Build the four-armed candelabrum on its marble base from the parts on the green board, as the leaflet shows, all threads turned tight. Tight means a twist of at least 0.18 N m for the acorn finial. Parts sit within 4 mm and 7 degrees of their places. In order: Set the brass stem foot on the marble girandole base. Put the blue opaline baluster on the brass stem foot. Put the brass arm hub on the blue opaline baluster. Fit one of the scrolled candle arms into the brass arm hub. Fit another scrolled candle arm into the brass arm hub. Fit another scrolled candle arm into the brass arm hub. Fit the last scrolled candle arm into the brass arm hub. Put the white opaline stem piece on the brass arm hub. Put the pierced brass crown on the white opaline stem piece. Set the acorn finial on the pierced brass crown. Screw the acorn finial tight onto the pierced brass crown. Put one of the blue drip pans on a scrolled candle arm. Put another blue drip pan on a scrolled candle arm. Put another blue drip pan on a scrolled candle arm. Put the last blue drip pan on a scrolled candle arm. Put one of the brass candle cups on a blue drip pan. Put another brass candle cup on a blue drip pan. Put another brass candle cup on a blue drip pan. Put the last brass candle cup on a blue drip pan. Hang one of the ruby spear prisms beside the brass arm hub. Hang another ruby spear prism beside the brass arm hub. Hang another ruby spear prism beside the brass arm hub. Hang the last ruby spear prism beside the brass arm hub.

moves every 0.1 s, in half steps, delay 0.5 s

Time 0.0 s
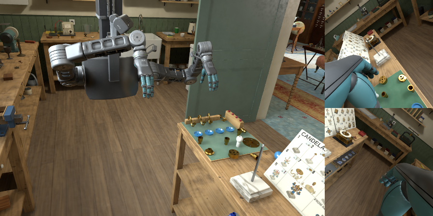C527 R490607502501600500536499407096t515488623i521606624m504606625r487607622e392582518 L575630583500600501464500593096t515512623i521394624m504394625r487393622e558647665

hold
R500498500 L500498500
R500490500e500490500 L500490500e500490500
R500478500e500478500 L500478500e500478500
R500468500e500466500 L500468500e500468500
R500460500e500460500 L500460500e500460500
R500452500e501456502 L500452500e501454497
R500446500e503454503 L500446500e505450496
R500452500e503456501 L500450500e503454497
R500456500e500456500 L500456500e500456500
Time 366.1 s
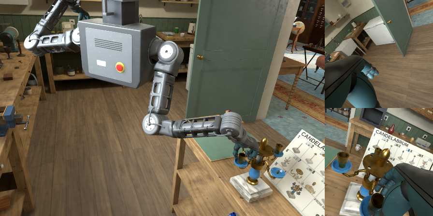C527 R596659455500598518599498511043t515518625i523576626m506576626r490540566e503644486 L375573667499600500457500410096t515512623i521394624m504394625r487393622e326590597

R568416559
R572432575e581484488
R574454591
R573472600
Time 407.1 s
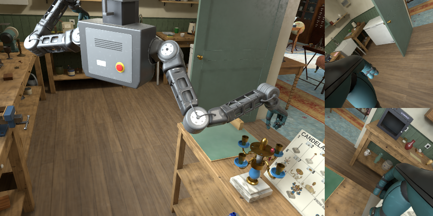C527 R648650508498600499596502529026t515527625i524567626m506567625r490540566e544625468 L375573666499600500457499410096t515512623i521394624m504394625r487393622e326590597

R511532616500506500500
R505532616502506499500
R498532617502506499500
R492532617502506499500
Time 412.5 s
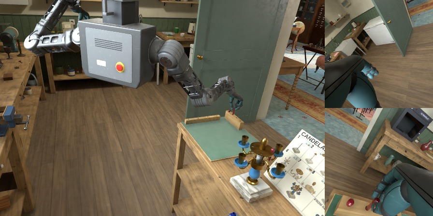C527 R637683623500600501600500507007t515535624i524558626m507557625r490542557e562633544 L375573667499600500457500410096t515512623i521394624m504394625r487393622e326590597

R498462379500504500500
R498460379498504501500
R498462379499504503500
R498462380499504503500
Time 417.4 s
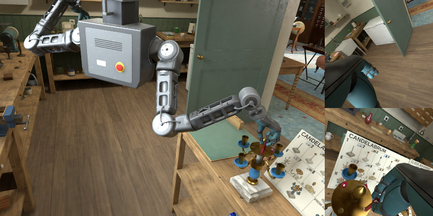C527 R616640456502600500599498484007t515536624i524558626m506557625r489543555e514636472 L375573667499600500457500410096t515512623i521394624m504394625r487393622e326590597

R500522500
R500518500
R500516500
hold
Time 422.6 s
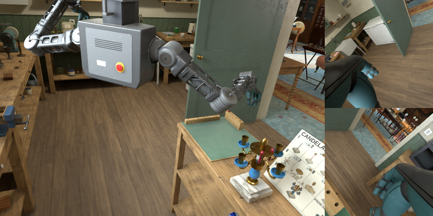C527 R651664596508599489579500561025t515527624i524566625m507567625r490541566e580618507 L375573667499600500457499410096t515512623i521394624m504394625r487393622e326590597

R459534572499490498500
R470524548499492498500
R485514523
hold
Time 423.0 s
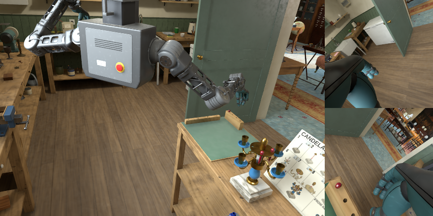C527 R642674618510599489571501570025t515527624i524566625m507567625r490541566e577624524 L375573667499600500457499410096t515512623i521394624m504394625r487393622e326590597

hold
hold
R498520505
R495540510
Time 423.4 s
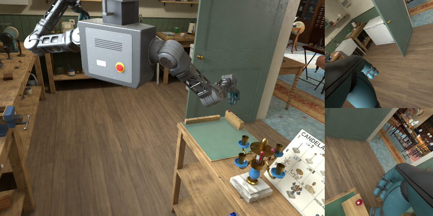C527 R634680632512599489566500575025t515527624i524566625m507567625r490541566e572627537 L375573667499600500457500410096t515512623i521394624m504394625r487393622e326590597

R494552511501500502500
R497548508
R501540504
R501532502
R500518500
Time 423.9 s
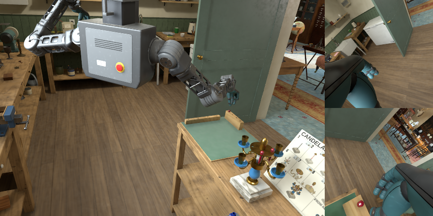C527 R634682632512599489566500575025t515527624i524566625m507567625r490541566e572627538 L375573666499600500457500410096t515512623i521394624m504394625r487393622e326590597

hold
hold
Rt500505500i500497500m500496500
R500502500501498497500
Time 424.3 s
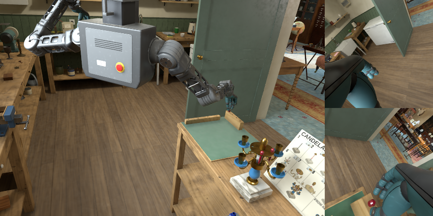C527 R633692634511599489566501575025t515527624i524566625m507567625r490541566e569628542 L375573667499600500457500410096t515512623i521394624m504394625r487393622e326590597

Ri500496500m500496500
Rt500504500i500496500m500496500
Rt500504500m500496500
Rt500504500i500496500m500496500
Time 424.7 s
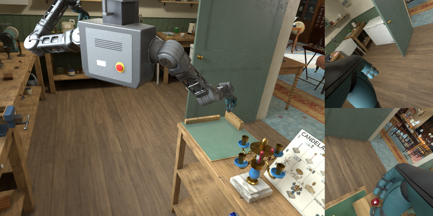C527 R633694634512599489566500575024t515527624i524566625m507567625r490541566e569629543 L375573667499600500457500410096t515512623i521394624m504394625r487393622e326590597

Rt500504500i500496500m500496500
Rt500499500i500496500m500496500
Ri499495500m499500500
Rt500506498i499499499m500499499
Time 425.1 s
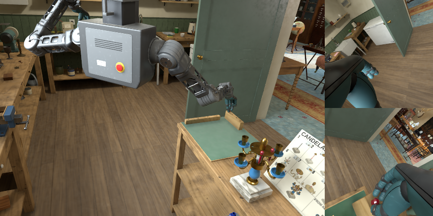C527 R633694634513599490565499576014t515533624i524562625m507561625r490541566e569629542 L375573667499600500457500410096t515512623i521394624m504394625r487393622e326590597

Rt501512497i499499499m500498499r500500497
Rt501512497i499498499m500497499
Rt501508498r500500497
Rt501508498m500496498r500500497
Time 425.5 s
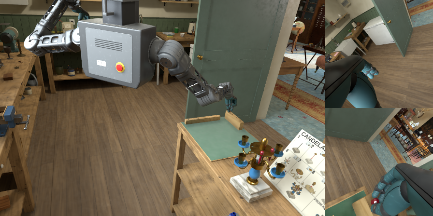C527 R633694634513599490565499576010t515533625i524558625m507557625r490541566e569629542 L375573667499600500457500410096t515512623i521394624m504394625r487393622e326590597

Rr500500497
R502498499r500500497
R502474499r500500497
R502446499
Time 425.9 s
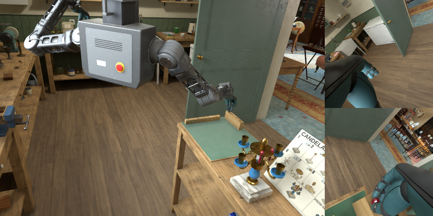C527 R633694634513599490565499576007t515536624i524559625m506558625r490541563e569629542 L375573667499600500457500410096t515512623i521394624m504394625r487393622e326590597

R502422499i499496498r500501497
R502414495
R516420470
R532432440r500501499
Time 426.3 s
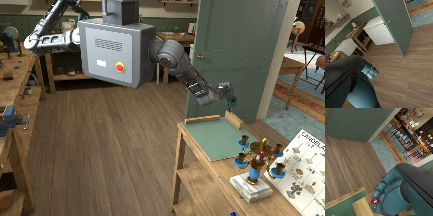C527 R633694634513599490565499576007t515536624i524559626m507557625r490541560e569629542 L375573667499600500457500410096t515512623i521394624m504394625r487393622e326590597

R548448413
R554458402e532470417
R553464393
R551464390
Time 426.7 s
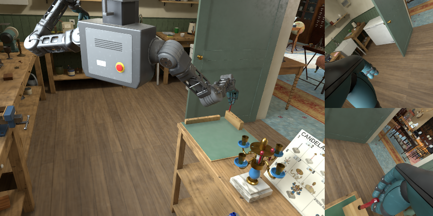C527 R634678633513599490565499576007t516536624i524559625m507557625r490542557e572627538 L375573667499600500457500410096t515512623i521394624m504394625r487393622e326590597

R543466389
R538464389
R531464387499498503500
R526464385e493460410
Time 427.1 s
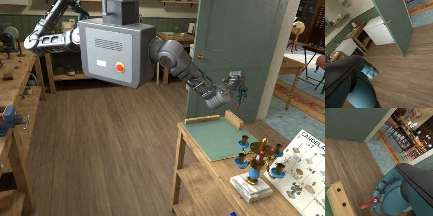C527 R644667615513599490565499576007t516536624i524559625m507557625r490542556e578623524 L375573667499600500457500410096t515512623i521394624m504394625r487393622e326590597

R520462385e480474416
R512462383500500500500
R506462384
R501462382500500500500
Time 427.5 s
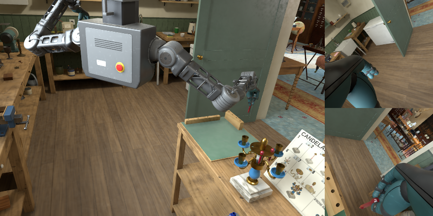C527 R653660592513599490565499576007t516536624i524559625m507557625r490542556e581615505 L375573667499600500457500410096t515512623i521394624m504394625r487393622e326590597

R495462382t499508498i500496499m499497499r500501500
R490462381
R485462384498500501500
R476462385
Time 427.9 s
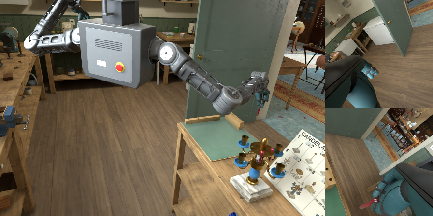C527 R656652568513599491564499577007t516536624i524559625m507557625r490542556e578609487 L375573667499600500457500410096t515512623i521394624m504394625r487393622e326590597

R468462386
R463462388
R457464390500498500500e438506462
R451470392
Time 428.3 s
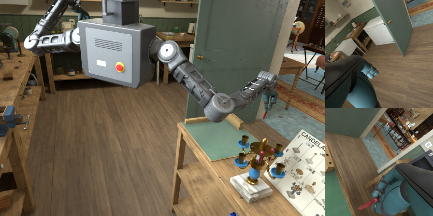C527 R655644543513599491564498577006t515537624i524559625m506557625r490543556e567613475 L375573667499600500457500410096t515512623i521394624m504394625r487393622e326590597

R444478391
R440484395
R432492398
R425498401
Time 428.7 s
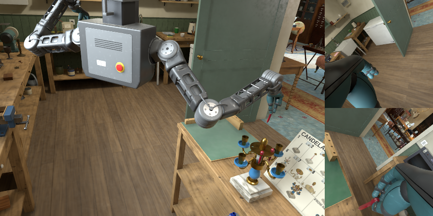C527 R648635519514599491564498577006t515537624i524559625m506557625r490543556e555616466 L375573667499600500457500410096t515512623i521394624m504394625r487393622e326590597

R420502405
R416502411501498502500
R416504421
R424510431e433524515
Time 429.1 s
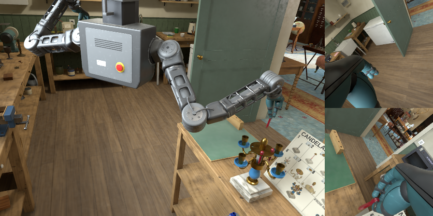C527 R637631497514599491563498577006t515537624i524559625m506557625r490543556e540618460 L375573667499600500457500410096t515512623i521394624m504394625r487393622e326590597

R451524452t501506498i499495499e460530524
R481534473e482522520
R497526488
hold
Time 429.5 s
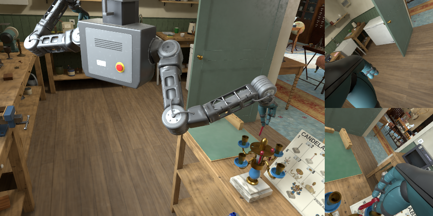C527 R619631478514599491563498578006t515537624i524559625m506557625r490543556e522620457 L375573667499600500457500410096t515512623i521394624m504394625r487393622e326590597

R501502502t501506498i499496498m500498499
Rt501504499i499497499r500499501
Rr500499502
Rm500499500
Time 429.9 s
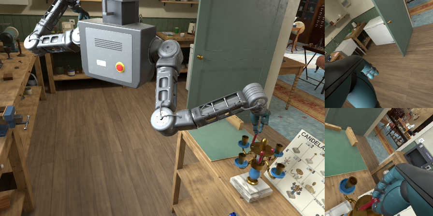C527 R611636469514599491563498578006t515537624i524559626m506557625r490543556e512625460 L375573667499600500457500410096t515512623i521394624m504394625r487393622e326590597

R498500501502500495500
R496502501504500483500
R494506502505500481500
R496510501
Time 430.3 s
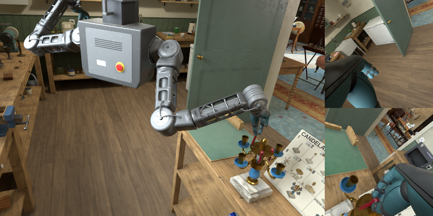C527 R611636469513599491563498578007t515536624i524559625m506557625r490543556e512625460 L375573667499600500457500410096t515512623i521394624m504394625r487393622e326590597

R502508499
R502508499
R500510500
R498510501
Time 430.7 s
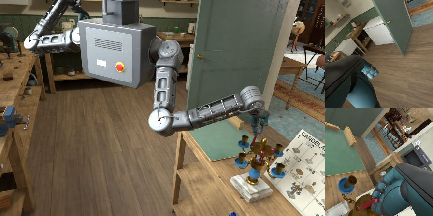C527 R610636469521598493562493578007t515536625i524559626m506557625r490542558e510627462 L375573666499600500457500410096t515512623i521394624m504394625r487393622e326590597

R500508500
hold
hold
hold
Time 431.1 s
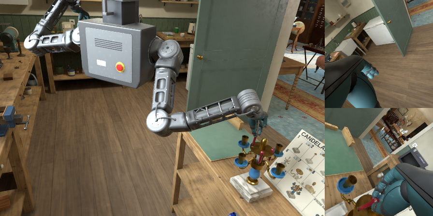C527 R610638469523597494562490578007t515536625i524559626m506557625r490542558e507629464 L375573666499600500457500410096t515512623i521394624m504394625r487393622e326590597

R500518500
R500536500
R498542501502500499500
R500534500
R502526499
